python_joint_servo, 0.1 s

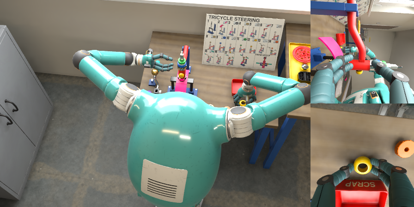R joints 89 71 -89 110 74 -62 -42, 449 -251 18, 0 0 -100, -28 96 0, 35, tips 0 -27 145, 12 26 146, -12 26 146. L joints 76 84 -84 101 24 54 -140, 468 164 221, 14 -99 0, 0 0 100, 42, tips 0 30 146, 12 -29 146, -12 -29 146. Torso joints 367. Base. Camera -630 -194 1704, 48 21 -85, 29 -95 -7
right.servo_j([1.559, 1.242, -1.556, 1.915, 1.285, -1.080, -0.732])
right.gripper.move(0.035)
right.move_thumb(0.000, -0.027, 0.145)
right.move_index(0.012, 0.026, 0.146)
right.move_middle(-0.012, 0.026, 0.146)
left.servo_j([1.322, 1.472, -1.471, 1.769, 0.421, 0.948, -2.445])
left.gripper.move(0.042)
left.move_thumb(0.000, 0.030, 0.146)
left.move_index(0.012, -0.029, 0.146)
left.move_middle(-0.012, -0.029, 0.146)
torso.move(0.367)
base.move(0.000, 0.000, 0.000)

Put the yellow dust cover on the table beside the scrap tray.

right.servo_j([1.554, 1.237, -1.558, 1.909, 1.280, -1.075, -0.732])
right.gripper.move(0.020)
right.move_thumb(0.000, -0.020, 0.144)
right.move_index(0.012, 0.020, 0.145)
right.move_middle(-0.012, 0.022, 0.145)
